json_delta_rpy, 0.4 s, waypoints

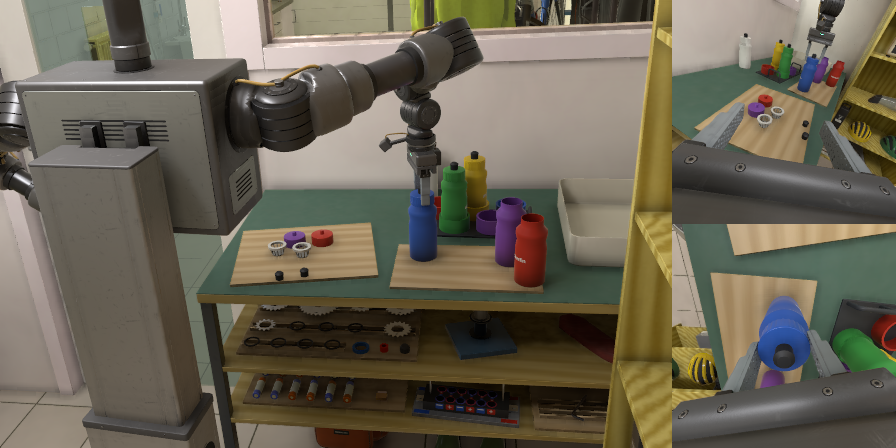R 544 -419 175, 0 0 -100, 93 37 -1, 57. L 379 113 201, 50 -85 -18, -86 -51 -1, 95. Base. Camera -1026 -658 830, 87 26 -41, 25 -97 -7

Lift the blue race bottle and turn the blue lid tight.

{"right": {"position": {"x": -30.9, "y": 96.0, "z": 65.7}, "rotation": {"roll": 0.3, "pitch": -0.1, "yaw": 20.9}, "grip": 0.43}, "left": {"position": {"x": 51.2, "y": -148.1, "z": -1.1}, "rotation": {"roll": -0.2, "pitch": 0.1, "yaw": -10.7}}, "base": {"forward": 0.2, "left": 0.0, "turn_left": 0.0}}
